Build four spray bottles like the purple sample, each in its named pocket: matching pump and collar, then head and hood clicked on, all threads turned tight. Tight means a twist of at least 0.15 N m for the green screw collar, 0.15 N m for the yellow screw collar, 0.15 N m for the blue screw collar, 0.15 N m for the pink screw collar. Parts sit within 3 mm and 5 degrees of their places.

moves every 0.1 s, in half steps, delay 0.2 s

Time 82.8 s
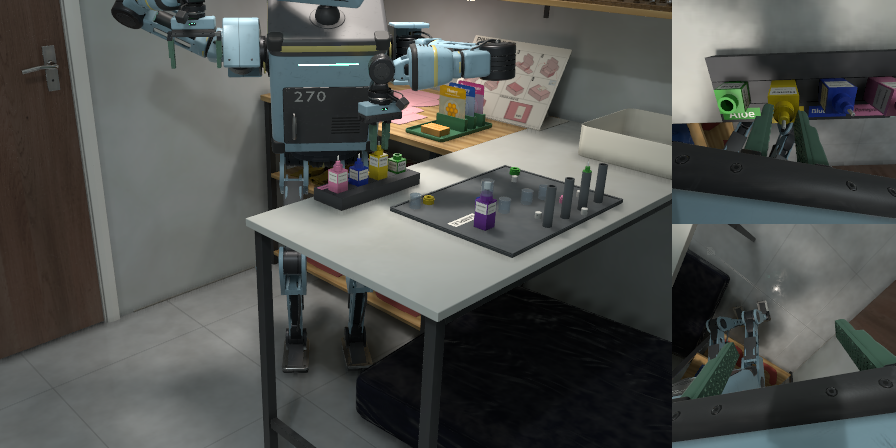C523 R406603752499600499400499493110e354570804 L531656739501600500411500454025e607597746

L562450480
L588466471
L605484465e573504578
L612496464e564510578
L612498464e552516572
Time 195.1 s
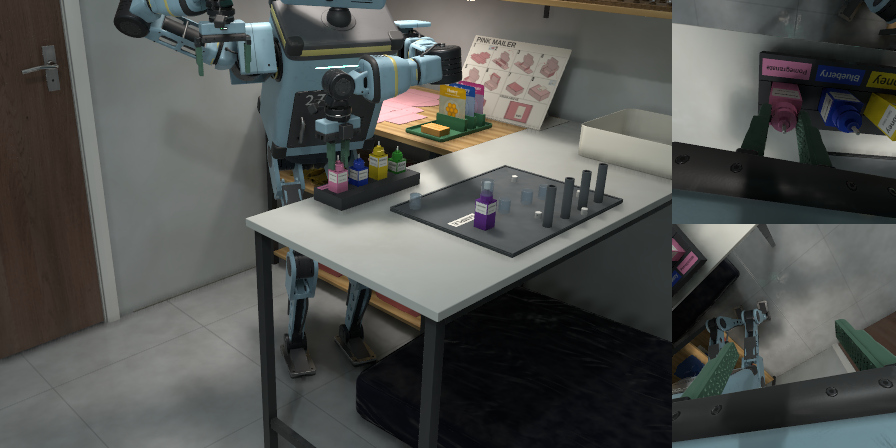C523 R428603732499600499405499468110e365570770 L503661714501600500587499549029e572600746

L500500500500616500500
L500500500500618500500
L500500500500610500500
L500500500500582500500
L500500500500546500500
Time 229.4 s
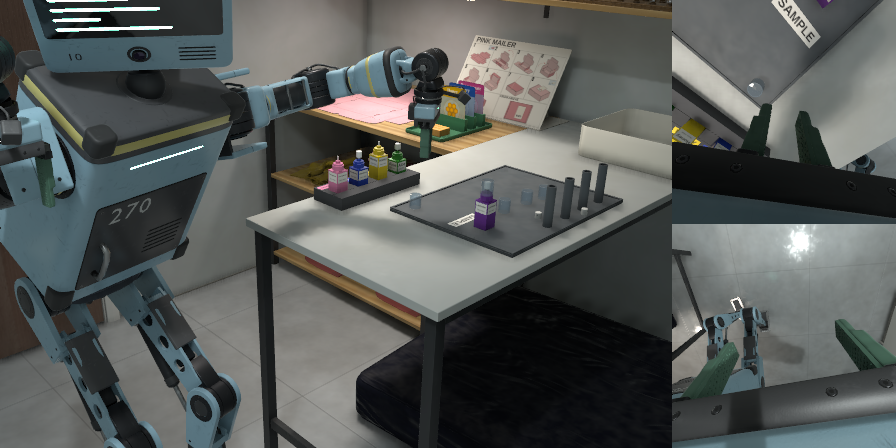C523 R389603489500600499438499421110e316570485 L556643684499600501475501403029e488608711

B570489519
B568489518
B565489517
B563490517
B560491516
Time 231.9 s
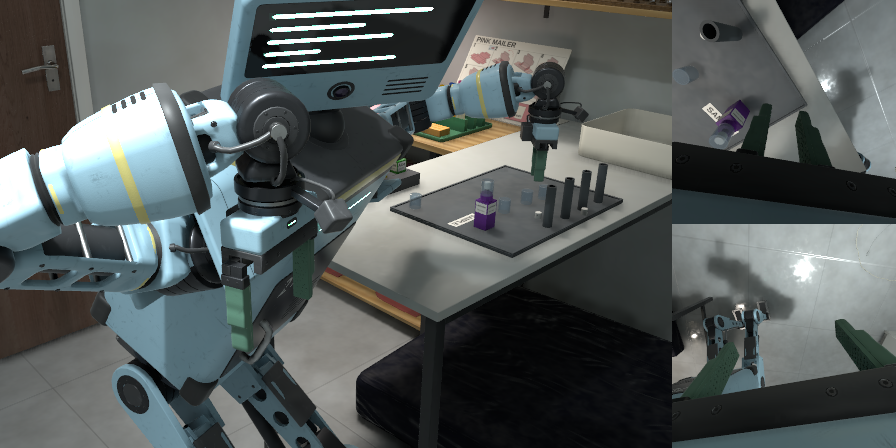C523 R484603422500600499454499411110e413570405 L612643645498600501493501400029e540608659

L524500566500536500500
L532520587500548500500
L539536599500554500500
L540550601500556500500
L537568591502552499500
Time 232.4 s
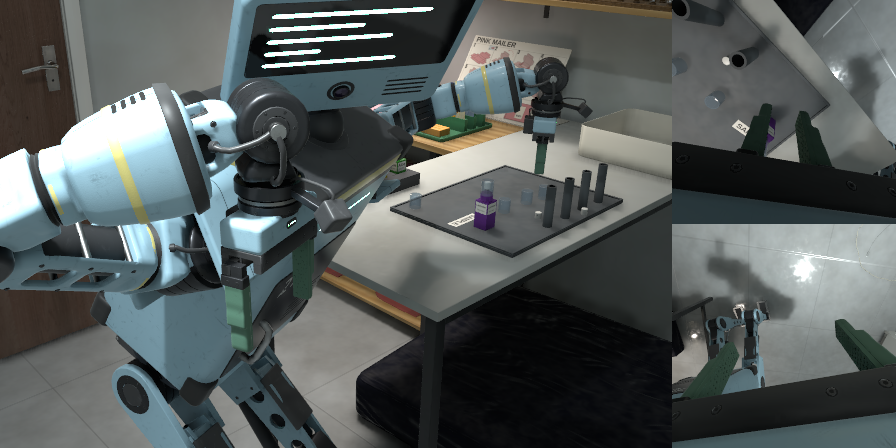C523 R484603422500600499454499411110e413570405 L617643658498600501468500405029e544607658

L531582580502544499500
L522588556501530497500
L513588534501518497500
L505572515
L503550505502502499500
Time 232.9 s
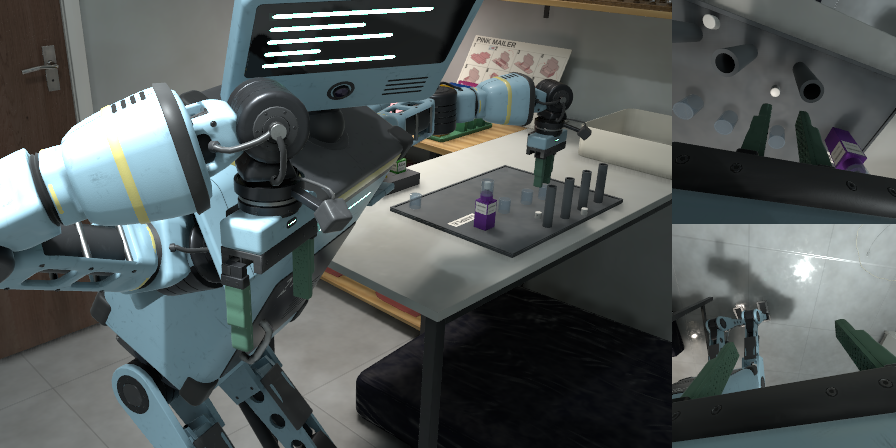C523 R484603422500600499454499411110e413570405 L625662680498600500432498427029e556606651

L501524502
hold
hold
L500520500
L500538500
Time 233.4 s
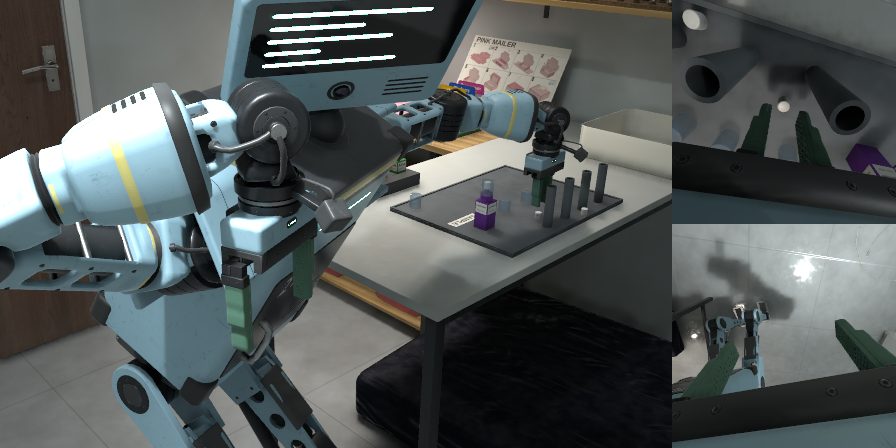C523 R484603422500600499454499411110e413570405 L626673683498600501429499430029e558607650

L500538500
L500530500
L500520500
L500510500
hold
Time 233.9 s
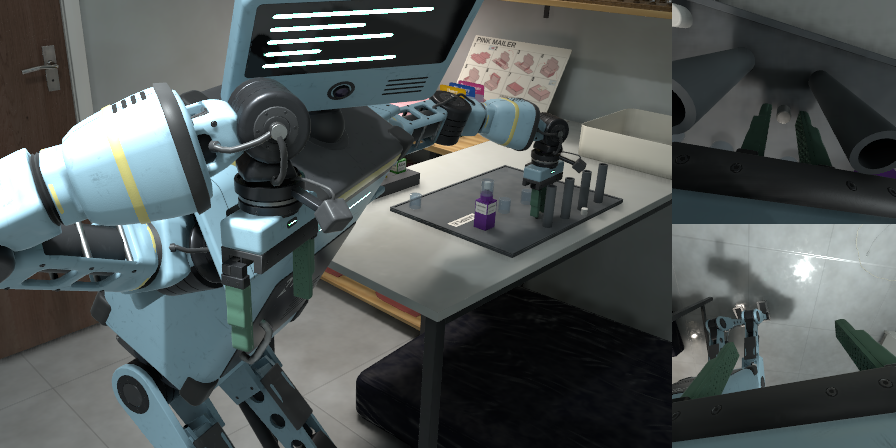C523 R484603422500600499454499411110e413570405 L626681683498600501429499430029e560609648

hold
L500500500500500500479
hold
hold
hold
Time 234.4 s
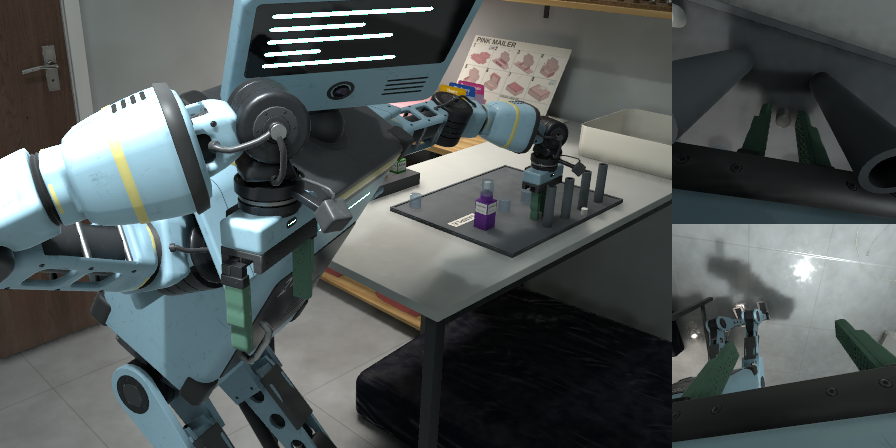C523 R484603422500600499454499411110e413570405 L626682683498600501429499430020e560609648

hold
hold
L498478501
L493454504
L478430509
L462418517
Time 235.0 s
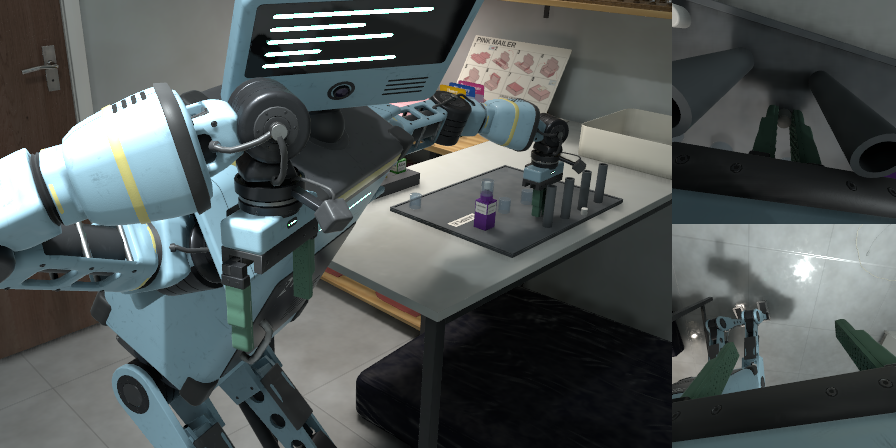C523 R484603422500600499454499411110e413570405 L626679683498600501429499430015e560609649

L445414525
L434414529
L427418532
L425422533
L429432531e451500518
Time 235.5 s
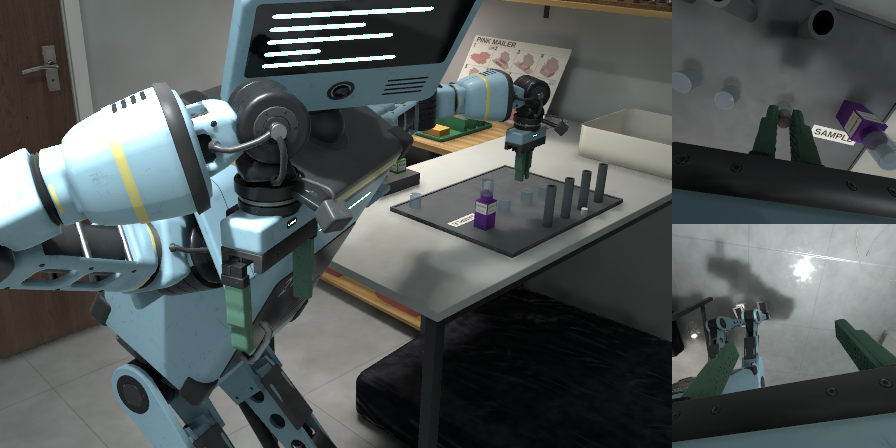C523 R484603422500600499454499411110e413570405 L613657689499600501429500430015e545605657

L436446528
L453468522
L467488514
L486500507
L496502502
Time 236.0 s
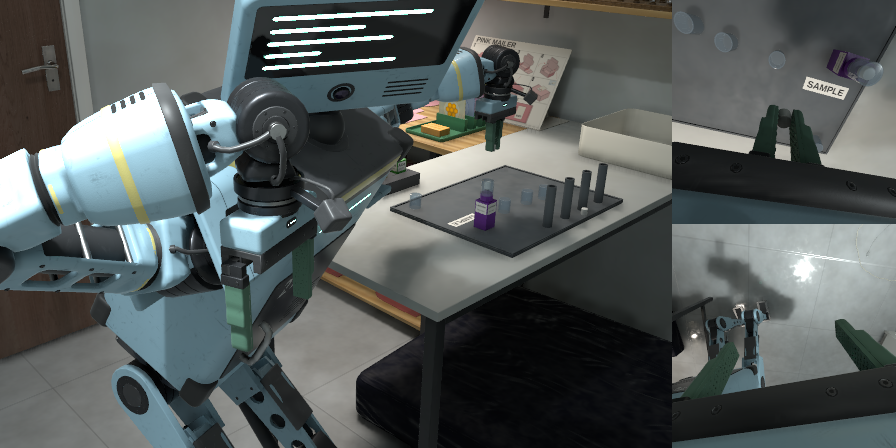C523 R484603422500600499454499411110e413571405 L596642696498600501429500429015e530604662

hold
L500500500
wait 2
B501502501
B503509503
B506517506
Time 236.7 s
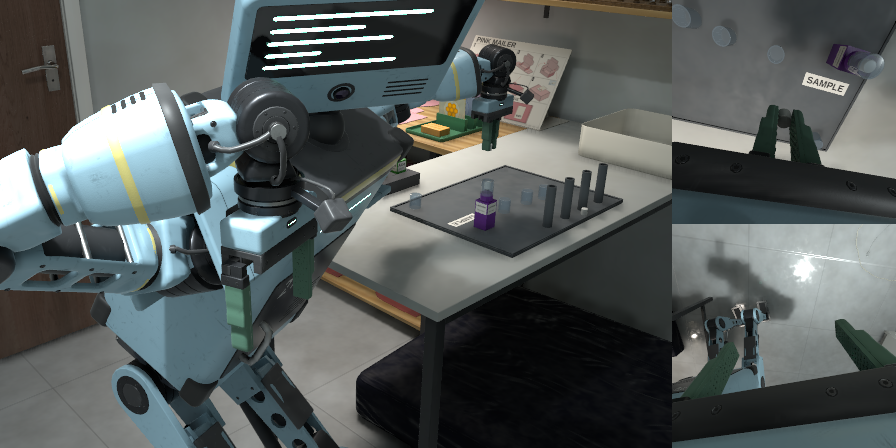C523 R484603422500600499454499411110e413571405 L595642696498600501429499429015e529604662

B508524508
B509526509
B508523508
B505516506
B502507503
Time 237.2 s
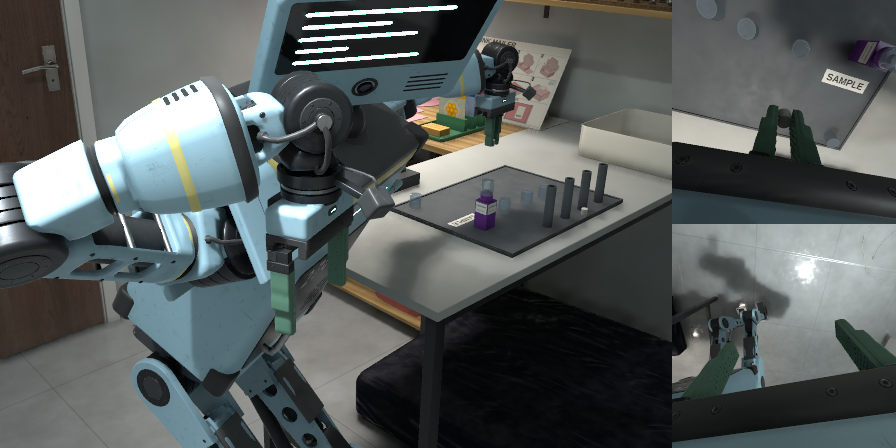C523 R496603430500600499456499410110e423571411 L599643708498600501431499428015e533604671

hold
hold
hold
hold
hold
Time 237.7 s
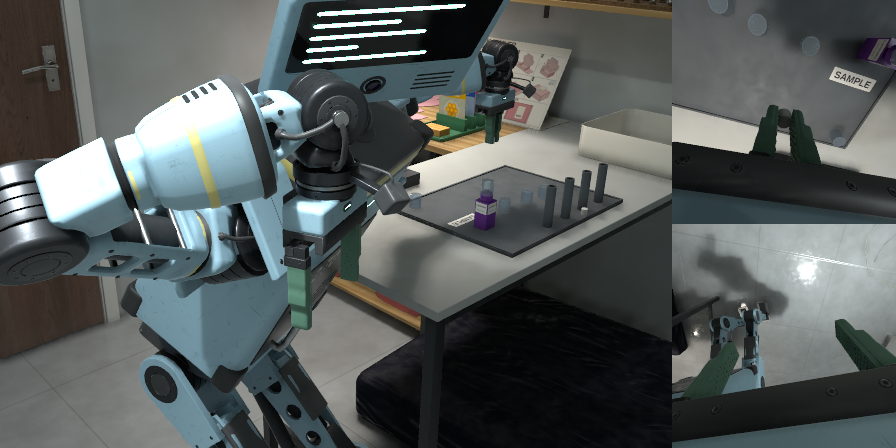C523 R498603432500600499457499410110e427571413 L599642710498600501432500427015e535604674

hold
hold
L485488505
L467476514e472478503
L440478523500502500500e449462505
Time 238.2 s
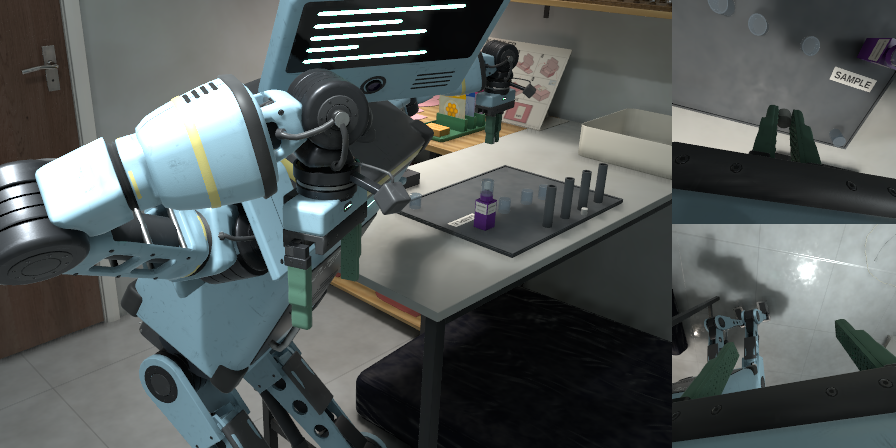C523 R498603432500600499457499410110e427571413 L599642711498600501431499427015e535604674

L419486530e430458504
L404494537499502498500
L398500542500504500500
L396504543498504501500
L395506541498504501500e436504494
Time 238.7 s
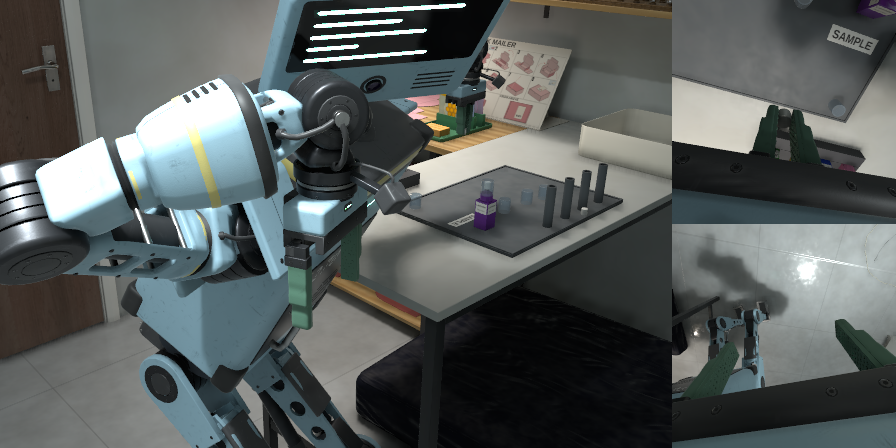C523 R498603432500600499457499410110e427571413 L579638719499600501430500428015e520596675

L395504540500504500500e437506491
L395504540e444504490
L395506541500502500500e453504490
L397508540500504500500e461504493
L407512538
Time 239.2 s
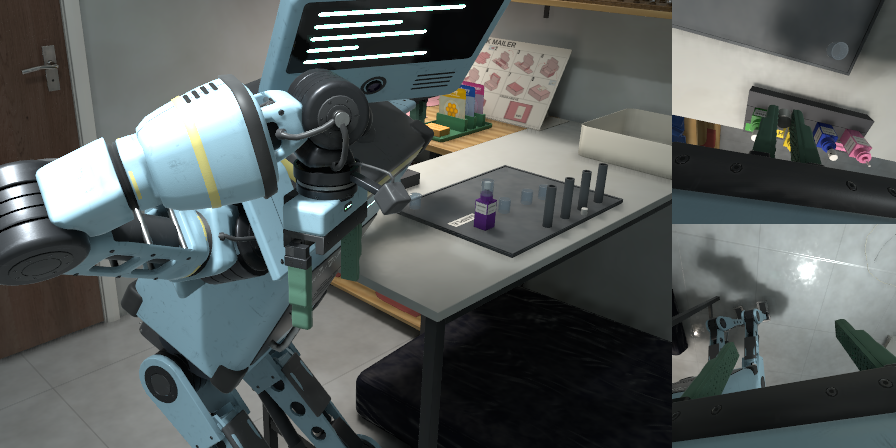C523 R498603432500600499457499410110e427571413 L550639730499600500428499431015e502596673

L420518531501502502500
L445524521
L472524512
L489516505
hold
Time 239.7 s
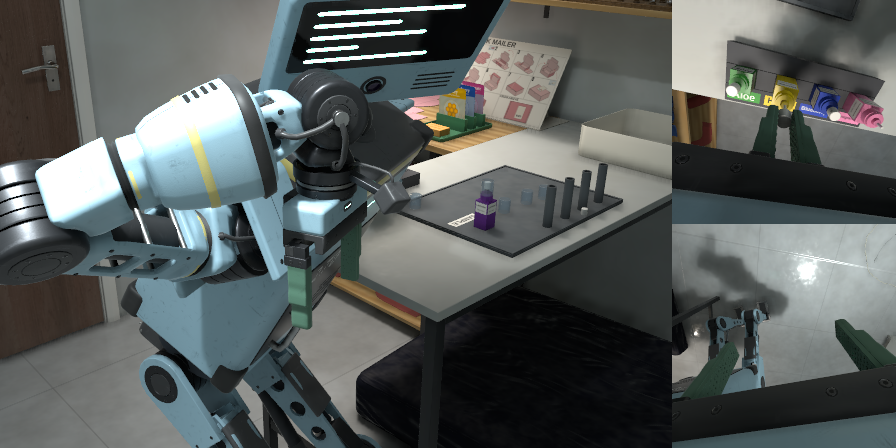C523 R498603432500600499457499410110e427571413 L530643738498600500426499432015e494598671

hold
hold
L500510500
L499522498
L499520498
L500514500
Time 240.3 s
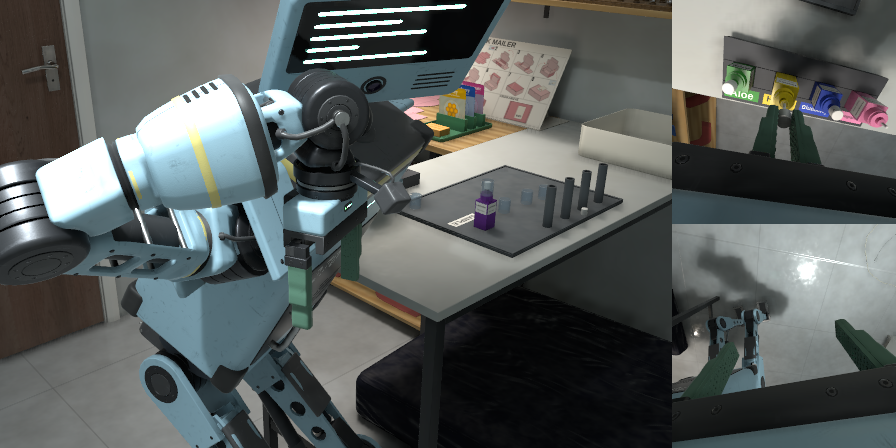C523 R498603432500600499457499410110e427571413 L529646738498600500426498432015e493599671

L500518500
L500524500
L500526500
L501532502
L501532502
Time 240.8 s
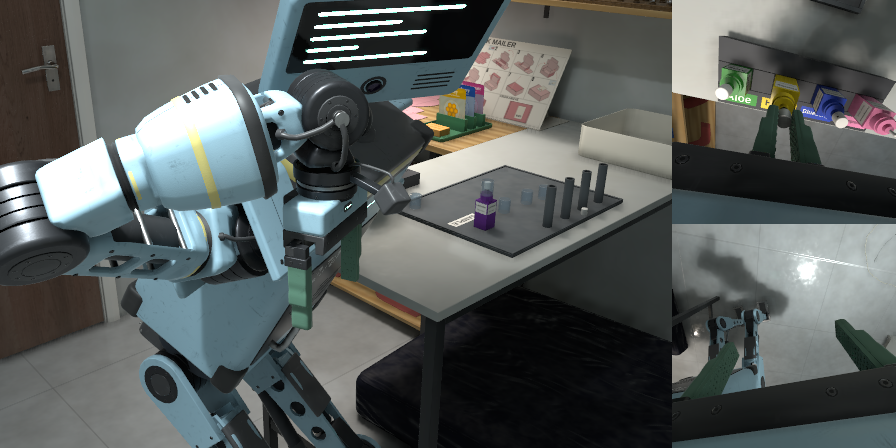C523 R498603432500600499457499410110e427571413 L529650738498600500426499432015e492601671

L501528502
hold
hold
L501514502e500512500
L500502500
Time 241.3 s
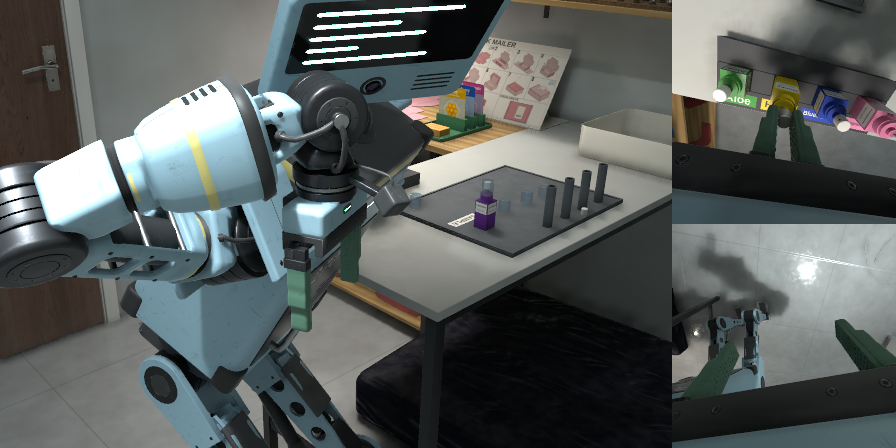C523 R498603432500600499457500410110e427571413 L529651738498600501426499432015e492602671

L500494500
L500488500
L500488500
hold
hold
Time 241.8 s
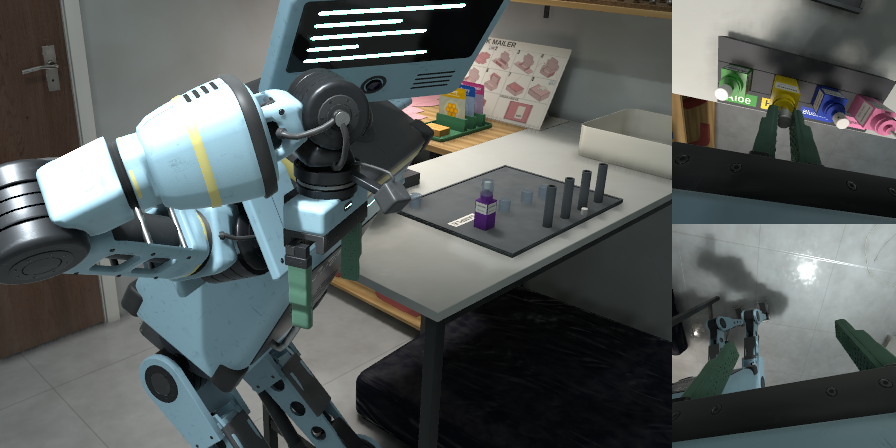C523 R498603432500600499457499410110e427571413 L529650738498600500426499432015e492602671

hold
L500506500
L500510500500500500514
hold
hold
hold
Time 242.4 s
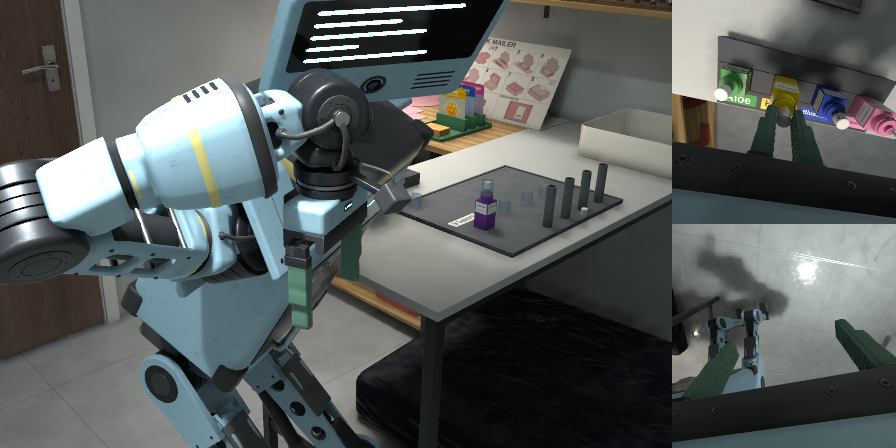C523 R498603432500600499457499410110e427571413 L529651738498600500426498432024e493602671

L500496500
L502478499
L509460496499496498500
L542460481494478492500
L579468465488460486500
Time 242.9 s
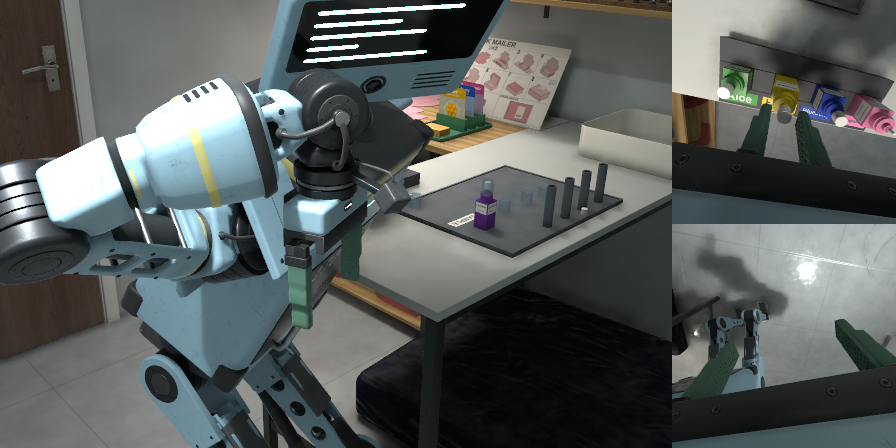C523 R498603432500600499457499410110e427571413 L529648738498600500427499432029e493601671

L605484456486450480500e522516509
L615496453487444478500e517528507
L617502452488442477500e512530505
L616502455490442476500e504530500
L617502457494440474500e505532502
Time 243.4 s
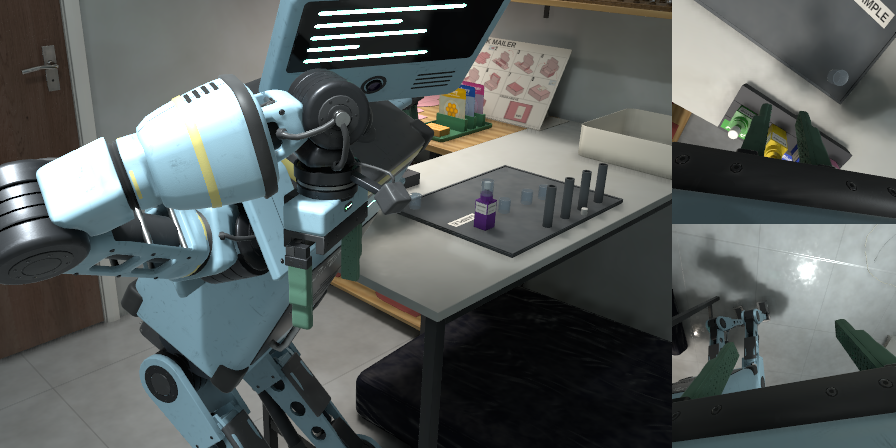C523 R498603432500600499457499410110e427571413 L553642728516599493460500408029e497602672

L617504457495440473500e505530502
L616504459500440473500e504526500
L617502461504440471500e513520503
L614502460506442472500e523508506
L613502461507442474500e538502508
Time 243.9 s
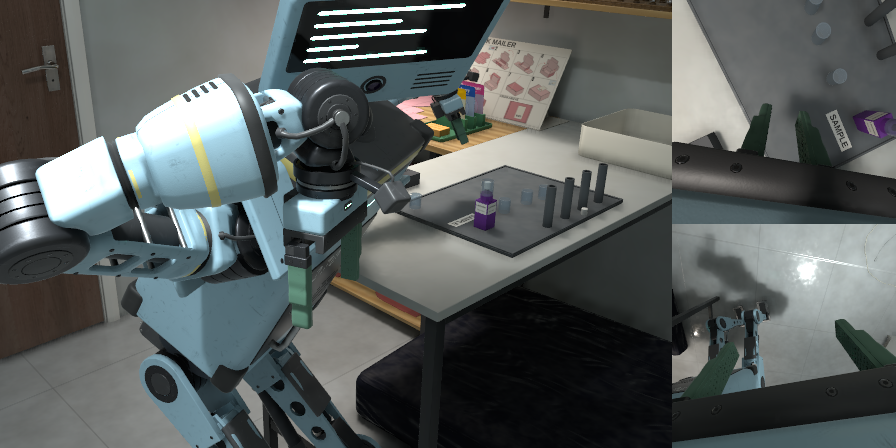C523 R498603432500600499457499410110e427571413 L585644716540591507515501401029e499609673

L609502463511442477500e552496510
L605504465512442479500e572494511
L605500465514444479500e594488509
L605504465518442482500e617492502
L605502465521440483500e639490491
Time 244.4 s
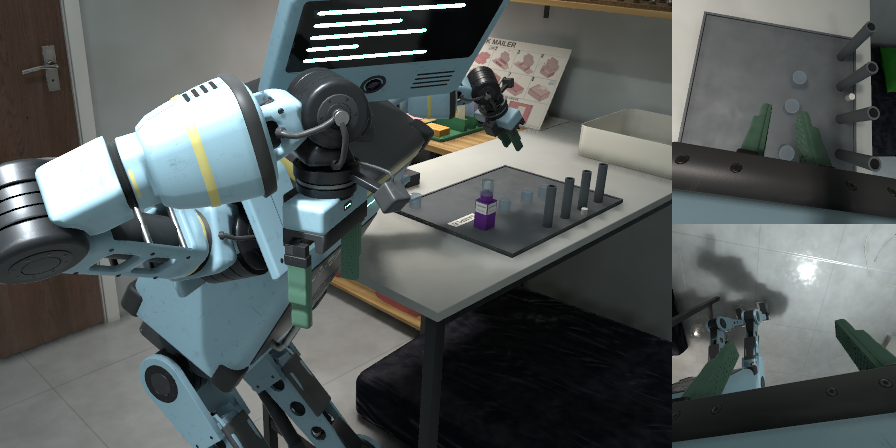C523 R498603432500600499457499410110e427570413 L616644706547579541564502423029e512610675

L601504465521440485500e655490474
L600506463524442486500
L592516465524444490500
L580536467521452494500
L562558471517460498500
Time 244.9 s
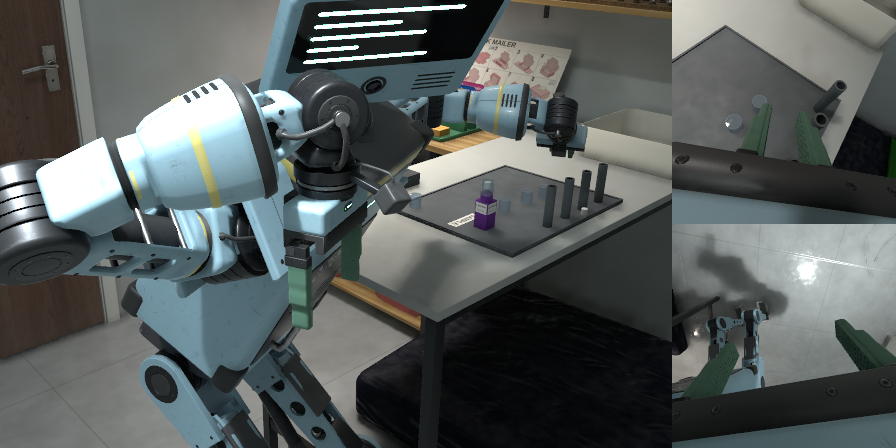C523 R498603432500600499457499410110e427571413 L644646696525560576594501467029e550607670

L542574481513470498500
L524588490506482499500
L506580499e533524463
L500562500500498500500
L498536501
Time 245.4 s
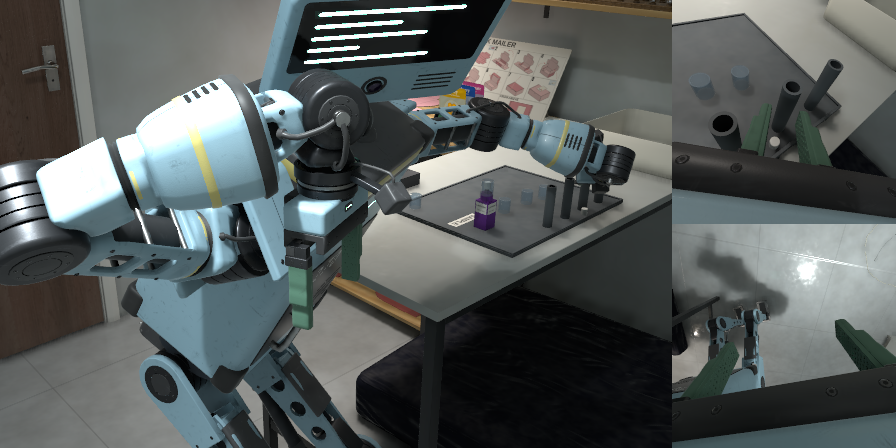C523 R498603432500600499457499410110e427571413 L657664691504549587600501495029e581612649

L498516501
hold
hold
L500500500
L500504500
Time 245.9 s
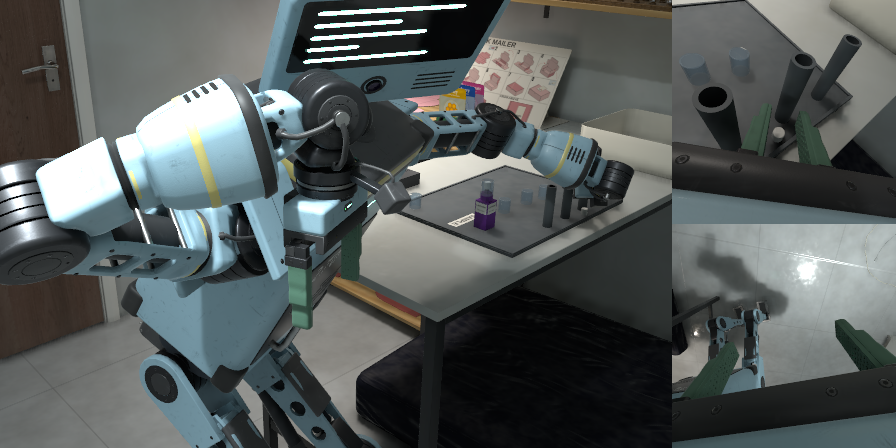C523 R498603432500600499457499410110e427571413 L657670691504549587600501495029e584615645

L500520500
L501536502
L501538502
L500532500
L500520500
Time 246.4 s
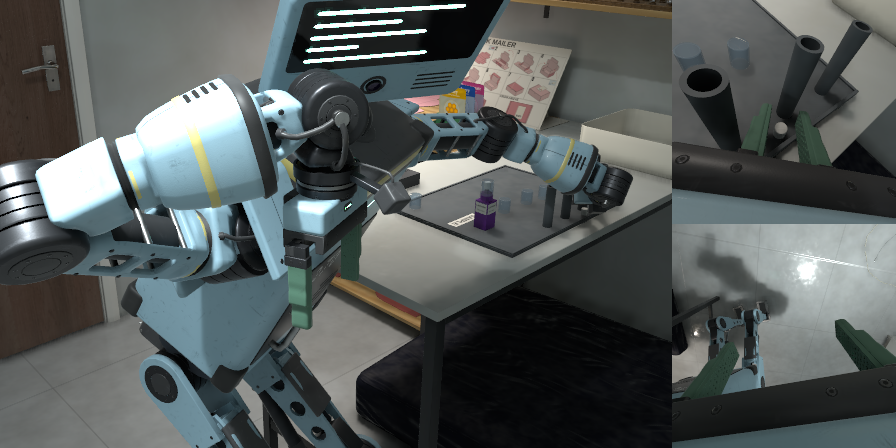C523 R498603432500600499457499410110e427571413 L657676691504549587600501495029e584617644

L500510500
hold
hold
L500500500500500500479
hold
hold
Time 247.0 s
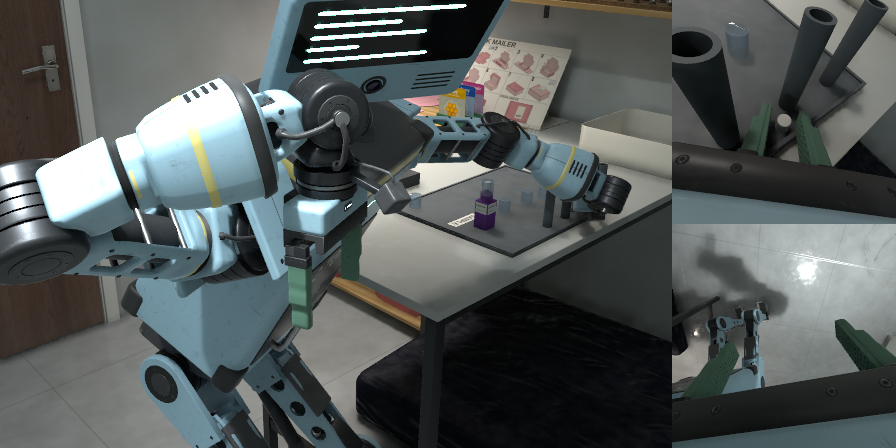C523 R498603432500600499457499410110e427571413 L657679691504549587600501495029e585619642

hold
hold
hold
L500476500
L500448500
L500418500
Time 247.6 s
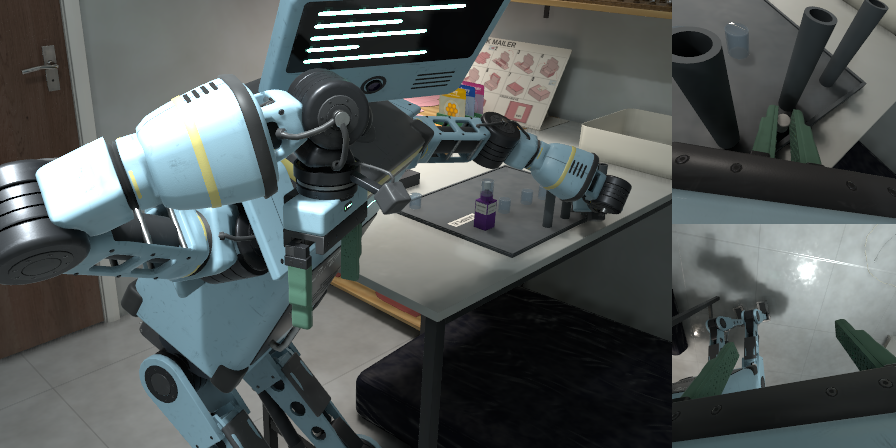C523 R498603432500600499457499410110e427571413 L657679691504549587600501495015e585620642

L496398502500502500500
L481396512500510500500
L465404524500522500500
L445432537500534500500
L429466547500544500500
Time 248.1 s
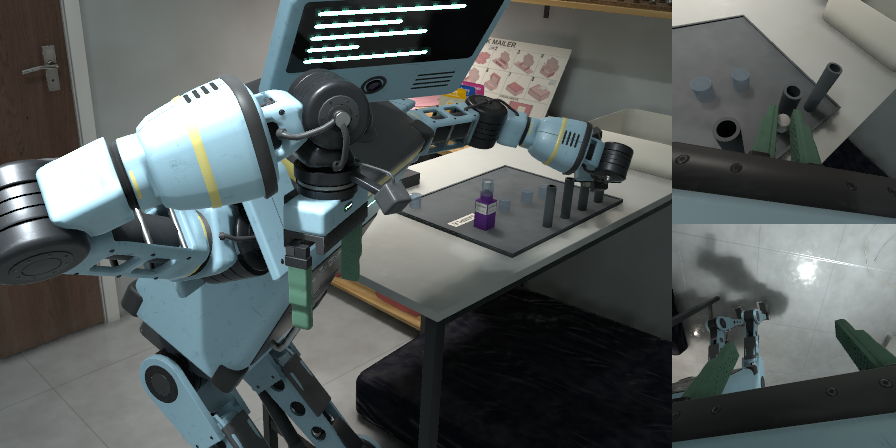C523 R498603432500600499457499410110e427571413 L656657692507550586600501491015e578610652

L419492552500552500500
L411506554500558500500
L404512555500560500500
L399518553500562500500e318488517
L402530549500560500500e334504499
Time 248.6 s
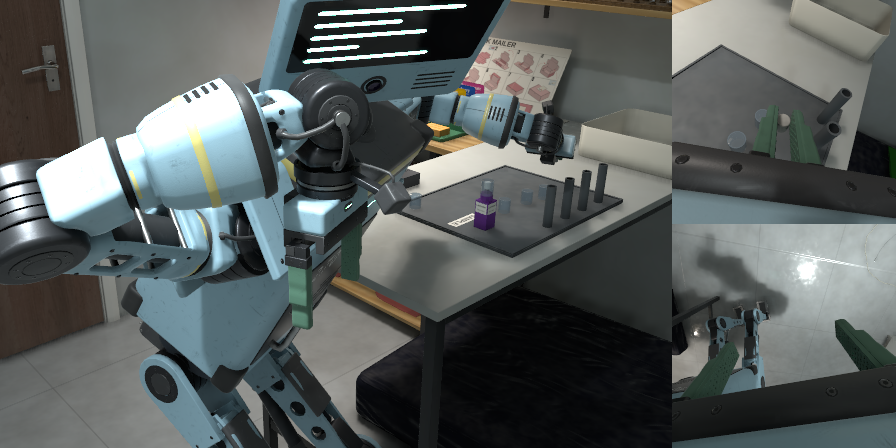C523 R498603432500600499457499410110e427571413 L636648703542550576587501451015e539605673

L411552545500556500500e370508487
L427572537500546500500e417518486
L452586524499530498500
L477582512499514498500
L493566504498504501500e498552496
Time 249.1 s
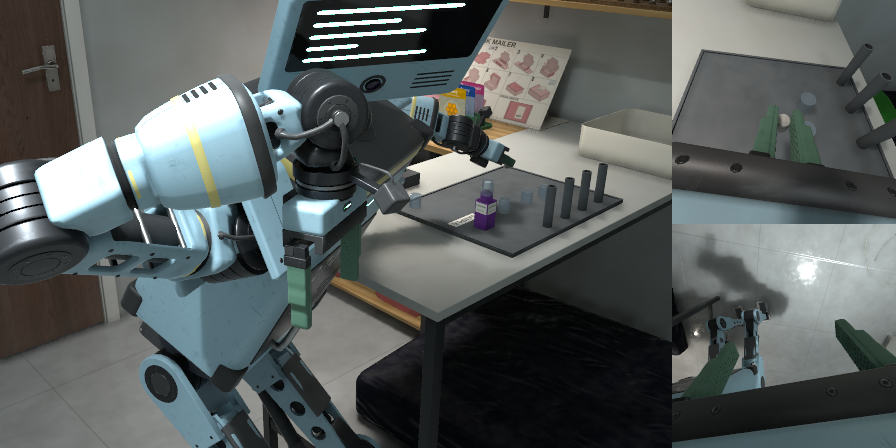C523 R498603432500600499457499410110e427571413 L611660715573551545551501414015e501606674

L498542501
hold
L500502500
hold
hold
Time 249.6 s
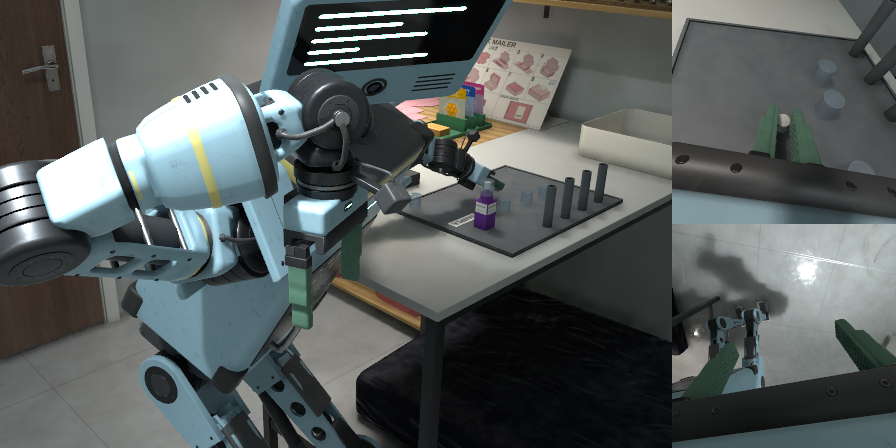C523 R498603432500600499457499410110e427571413 L608674717576551539546500411015e500617673

L498510501
L497520504
L497522504502500499500e497528495
L498518501e497526495
L498512501e498516496
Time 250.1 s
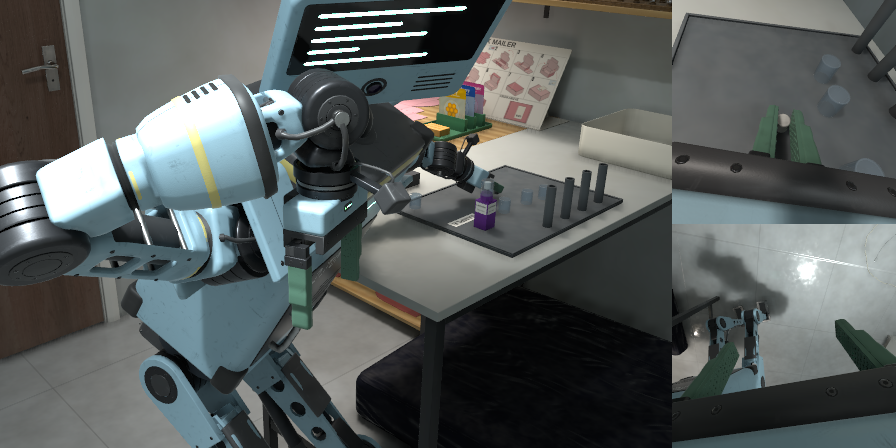C523 R498603432500600499457499410110e427571413 L608677717576551539546500411015e500618672

L500508500500500500517e502508499
L500504500e499506498
Le499506498
hold
hold
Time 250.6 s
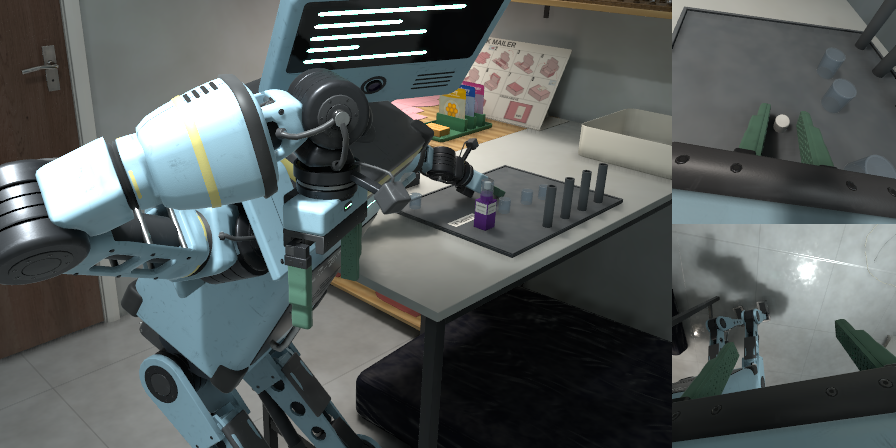C523 R498603432500600499457499410110e427571413 L608680717577550540546501411032e499623671

hold
L500478500
L498458501499500503497
L500458500495502512500
L503466501490502521500e540390518
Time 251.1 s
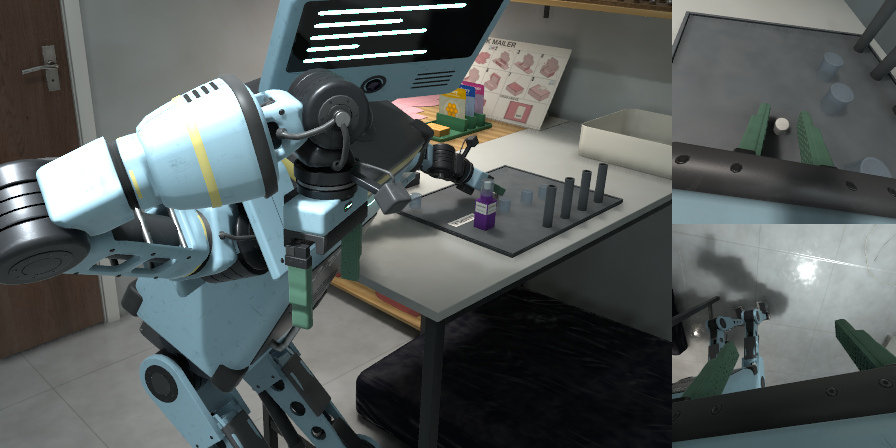C523 R498603433500600499457499410110e427571413 L608677717576551540546501411032e499622671

L504478498488500524500e552388510
L501490497489500523500e557402503
L501496497488500521500e561416496
L498498501488498521500
L499502503488498524500e546462495
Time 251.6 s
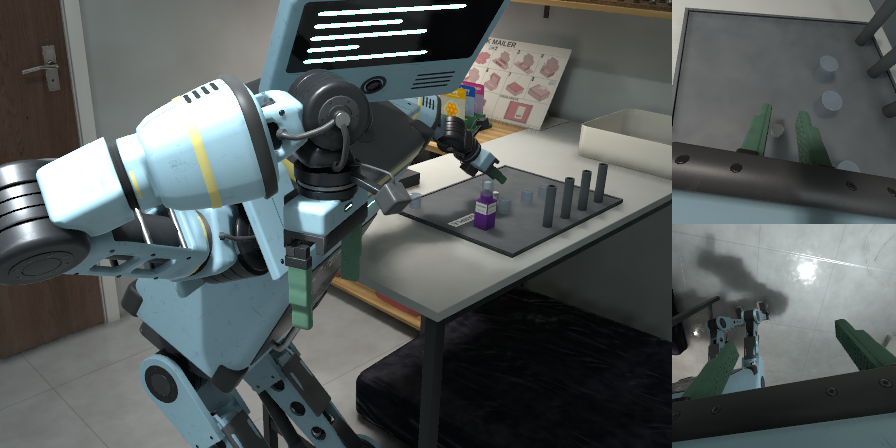C523 R498603432500600499457499410110e427571413 L608670717565568534545501411029e509595674

L500502500484498530500
L499502498480500537500
L497500495477500543500
L496500496477500543500
L496502496477500543500
